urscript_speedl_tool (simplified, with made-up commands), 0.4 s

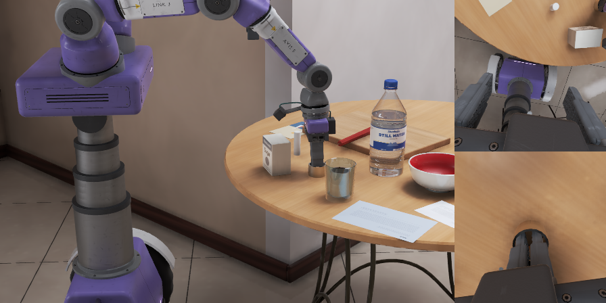R 210 649 1683, 5 100 -1, 1 -2 -100, 7. L 58 352 1877, 0 100 0, 1 0 -100, 94. Camera 1388, -1 34 94, 100 2 0

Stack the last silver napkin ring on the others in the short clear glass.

right: speedl(in_tool([0.019, 0.047, -0.137, 0.00, 0.00, 0.00]), a=5)
right: rq_move(222)
left: speedl(in_tool([0.000, 0.000, 0.000, 0.00, 0.00, 0.00]), a=5)
left: rq_move(0)
